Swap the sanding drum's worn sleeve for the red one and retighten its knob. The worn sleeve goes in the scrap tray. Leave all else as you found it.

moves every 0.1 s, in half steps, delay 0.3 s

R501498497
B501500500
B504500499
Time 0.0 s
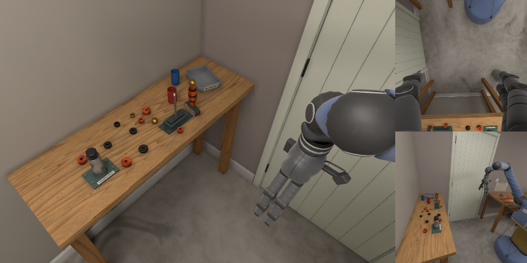C549 R558643331500600499426500432152t500408677i515590678m485590678e660558285

R498496497 B508500498
B513500497
B518500496
B522500494
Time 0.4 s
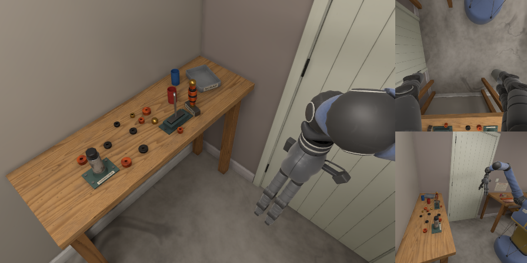C549 R558643331500600499426500432152t500408677i515590678m485590678e660558286

R501498497 B526500493
B529500493
B533500492
B537500491
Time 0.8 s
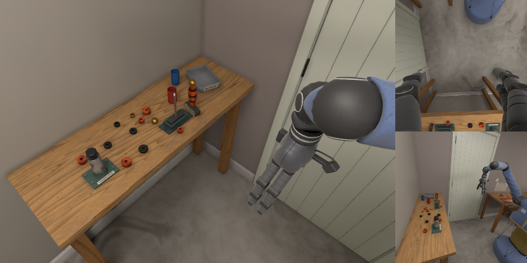C549 R554643338500600499425500434152t500408677i515590678m485590678e656558291

B541500490
B544500489
B547500488
B550500487
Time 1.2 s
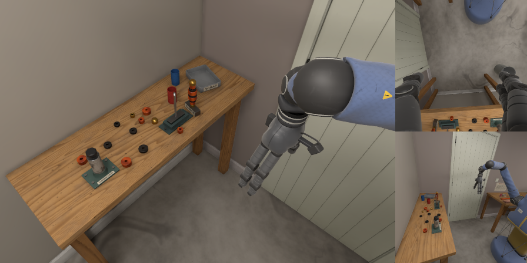C549 R550643351500600499424500435152t500408677i515590678m485590678e651558300

B553500487
B555500487
B557500486
B559500485
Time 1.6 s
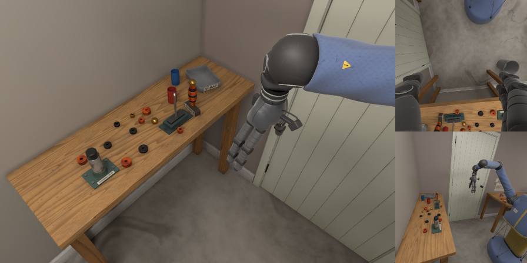C549 R544643368500600499421500438152t500408677i515590678m485590678e643558314

B560500485
B561500485
B562499485
B563499484
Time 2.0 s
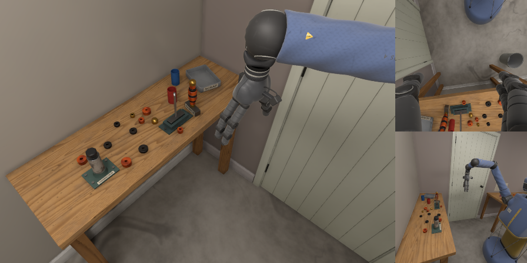C549 R537643387500600499419500441152t500408677i515590678m485590678e634558331

B563500484
B562500484
B562500485
B561500485
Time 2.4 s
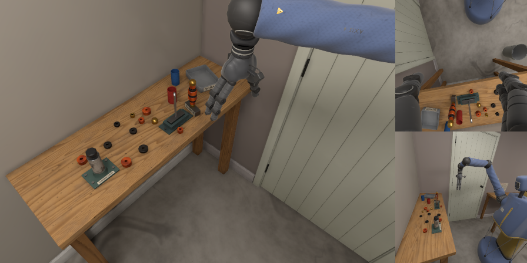C549 R531643413500600499416500445152t500408677i515590678m485590678e625558350

B560500485
B559499485
B558499486
B555500487
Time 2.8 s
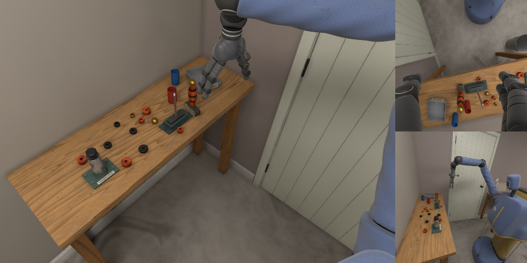C549 R525643437500600499414500449152t500408677i515590678m485590678e617558369

B553500487
B551500487
B548500488
B544500489
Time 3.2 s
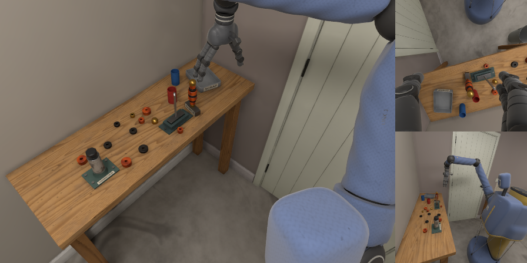C549 R521643459500600499412500452152t500408677i515590678m485590678e610558387

B541500490
B538500490
B535500491
B531500493
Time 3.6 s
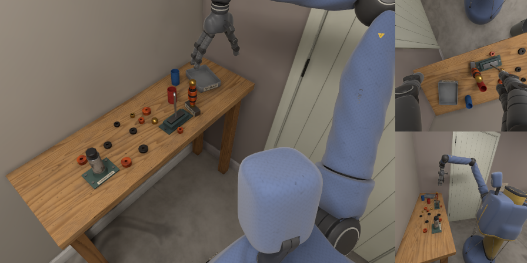C549 R519643477500600499410500456152t500408677i515590678m485590678e605558403

B527500494
B522500494
B518500495
B514500497
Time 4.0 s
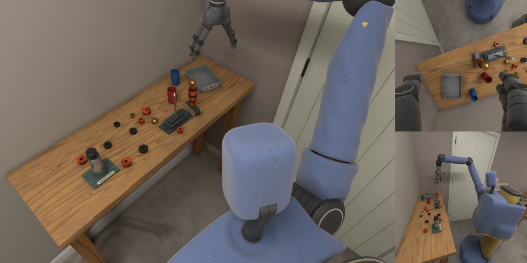C549 R517643490500600499409500458152t500408677i515590678m485590678e602558414

B510500498
hold
hold
hold
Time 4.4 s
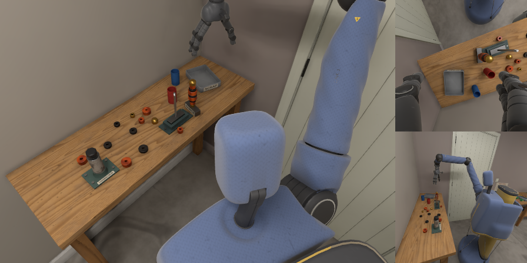C549 R517643496500600499409500459152t500408677i515590678m485590678e600558421

hold
hold
R483502482500502500500t500504500i500496500m500496500e491494493
R464504463500506500500t500512500i500488500m500488500e486486485
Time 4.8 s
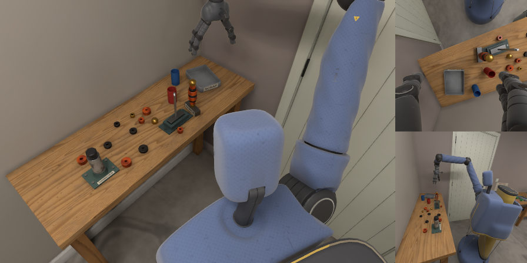C549 R517643496500600499409500459152t500408677i515590678m485590678e600558422

R442508441502510499500e485490490
R428512429500512500500t500510499i500490499m500490499e487500505
R422516423500512500500t500508499i500490499m500490499e485508514
R422516423501512502500t500507500i500489500m500489500e481510516
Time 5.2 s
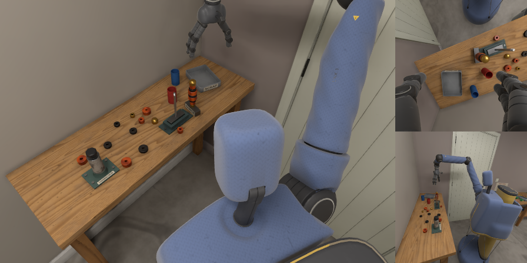C549 R512644492500600499408500462143t500416677i515582679m485582679e598556420

R421516421499514503500t500506500i500488500m500488500e477510516
R418516420499514503500t500506500i500488500m500488500e471508517
R418516420498512501500t500507500i500488500m500488500e465508519
R417516419498512501500t500508500i500488500m500488500e462508518
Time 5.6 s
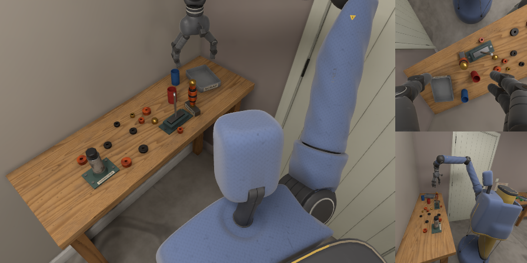C549 R496648477501600500405501470120t500426677i515569678m485569678e594556420

R418516420499514503500t500508500i500488500m500488500e459510517
R420516419499514503500t500509500i500488500m500488500e454510516
R421516421498512501500t500509500i500488500m500488500e449510516
R420516419498512501500t500510500i500495500m500495500e444510515
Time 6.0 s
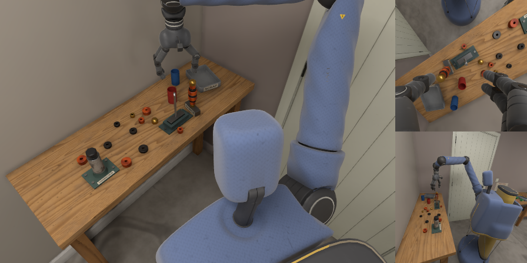C549 R480652461501600500402501480097t500435677i515555678m485555678e586557422

R418516420498514501500t500509500i500495500m500495500e440512512
R421516421501514502500t500511500i500496500m500496500e436512510
R421516421501512502500t500512500e434512506
R421516421498512501500t500507499i500493499m500493499e430512504
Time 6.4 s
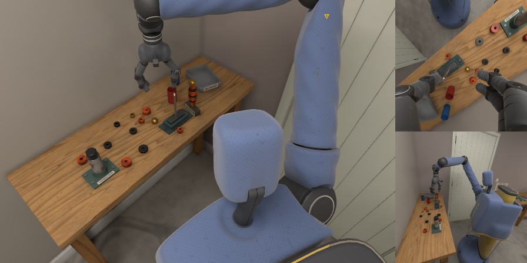C549 R463655444501600500401501489075t500446677i515543678m485543678e575557424

R418518420498514501500t500502500i500499500m500499500e427514501
R418516420498514501500t500506499i500495499m500495499e426514500
R420516419499512503500t500502500i500502500m500502500e424514496
R421518421499512503500e422516493
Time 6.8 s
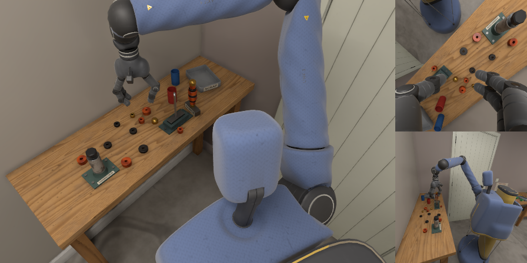C549 R447659428501600500400501499058t500457676i515538678m485538678e560559424

R421518421499514503500i500503501m500503501e419518489
R421516421498514501500
R422516423500512500500
R427516427500512500500
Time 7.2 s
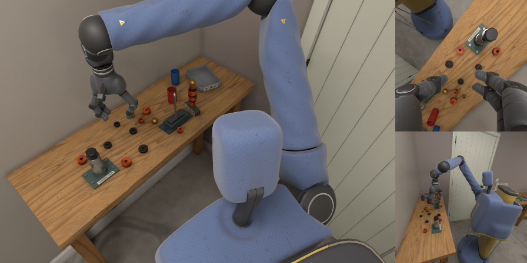C549 R430663412500600500400500508056t500460676i515538678m485538678e543561421

R439512440499510503500e438514481
R460508459499506503500
R481502479
hold
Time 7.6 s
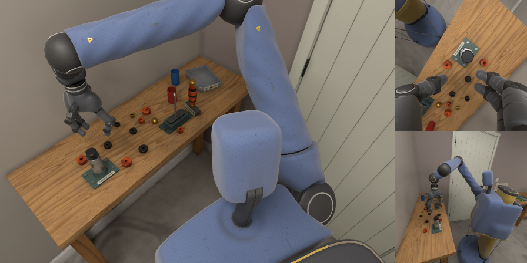C549 R415667397501600500402501518058t500460676i515540678m485540678e525564417

hold
hold
hold
hold
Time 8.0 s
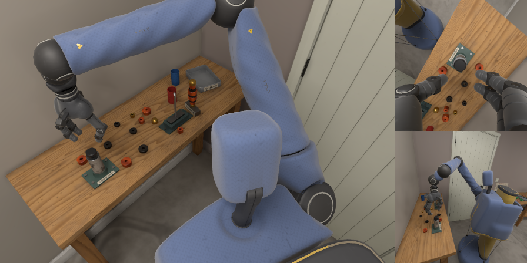C549 R411668393500600500402500519058t500460676i515540678m485540678e520565414

R500498496
R500496496
hold
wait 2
R498516489500508500500i500499500m500499500
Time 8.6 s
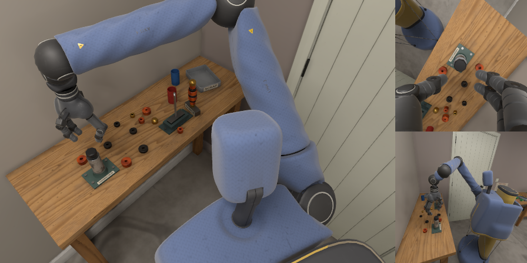C549 R411668393500600500402500519058t500460676i515540678m485540678e520565414

R499538482500514500500t500508499i500493499m500493499
R498560478500518500500t500503501i500496500m500496500
R498570478500520500500t500508499i500494499m500494499e473540530
R500562484500514500500t500517496i500486497m500486497
